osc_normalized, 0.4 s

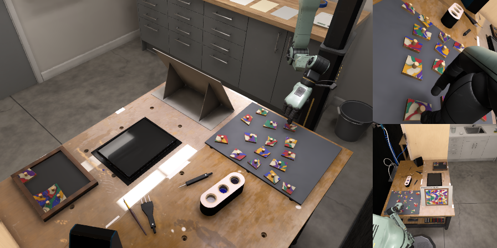R -102 467 73, 1 0 -100, 23 97 0, 17, tips 20 31 149, 20 82 151, 8 52 90, -13 48 80. Base. Camera -274 1595 1027, 41 -59 -69, -82 -57 0

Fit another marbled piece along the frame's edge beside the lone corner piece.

[-0.002, 0.000, -0.045, 0.000, 0.000, 0.000, 0.70, 0.000, 0.000, 0.000, 0.000, 0.000, 0.000, 0.000, 0.000, 0.000, 0.000, 0.000, 0.000, 0.000, 0.000, 0.000]
